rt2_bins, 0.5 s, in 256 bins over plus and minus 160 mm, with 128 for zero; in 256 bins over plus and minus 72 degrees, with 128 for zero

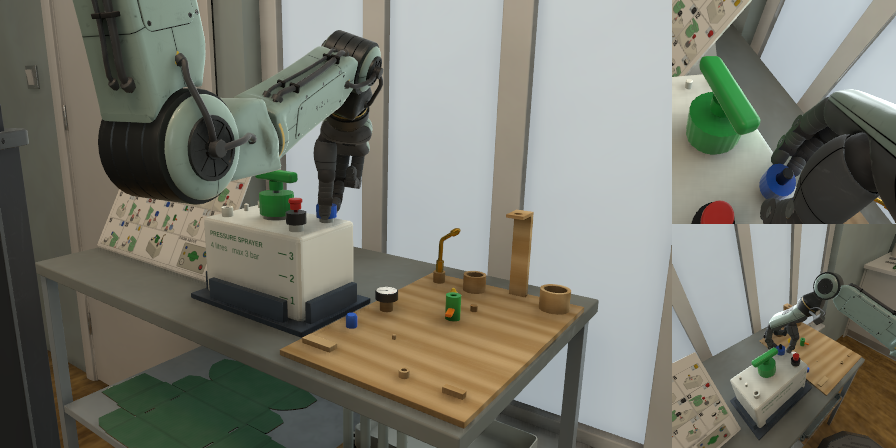R 214 487 180, -13 1 -99, 4 100 0, 35, tips 19 29 148, 30 83 150, 8 83 150, -14 48 79. Base. Camera 301 -458 385, -7 97 -24, 100 7 -1

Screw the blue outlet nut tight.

0 129 129 128 128 129 191 177 128 128 128 128 128 128 128 128 128 128 128 129 128 128 128
